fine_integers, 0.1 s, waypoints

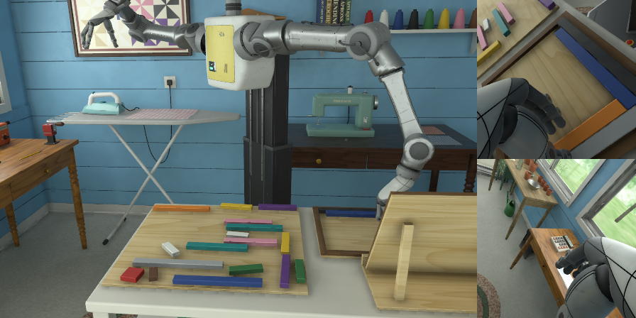R 496 -328 548, 0 0 -100, 100 0 0, 104, tips 9 -10 133, 25 112 135, 7 113 135, -11 113 131. L -27 779 50, -27 25 -93, -71 59 37, 29, tips 15 -28 135, 26 -73 135, 7 -73 135, -11 -44 71. Base. Camera 948 1423 604, -51 -80 -31, -84 54 -2
49553,-32837,54787,22201,22169,-42,10370,876,-996,13308,2489,11225,13492,653,11268,13534,-1138,11308,13134,-2732,77881,5015,12498,-26748,-5248,2898,1482,-2808,13464,2598,-7321,13536,680,-7330,13489,-1109,-4383,7079,0,0,0

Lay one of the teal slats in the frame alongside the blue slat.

49472,-32881,54812,22206,22173,-15,10370,877,-993,13308,2491,11222,13493,654,11267,13535,-1140,11306,13135,2599,73931,5954,9254,-28773,-4661,2938,1473,-2813,13467,2594,-7302,13532,675,-7325,13563,-1108,-4394,6988,2,-20,-6
